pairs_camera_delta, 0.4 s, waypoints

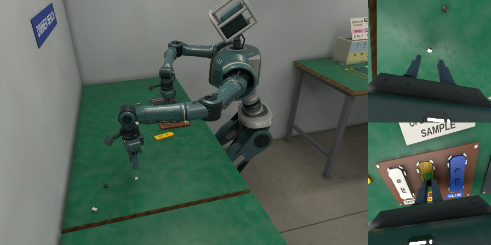R -90 -77 1548, 2 86 51, -30 -48 82, 12. L -195 153 1078, 2 86 51, -41 -46 79, 43. Base. Camera 1560, -2 -86 -50

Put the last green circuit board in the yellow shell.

R: position x=+0 y=+8 z=+0 rotation rx=-0.1 ry=+2.0 rz=+1.6 grip=-5 | L: position x=+0 y=+0 z=+0 | base forward=+0 left=+0 turn_left=+0.0
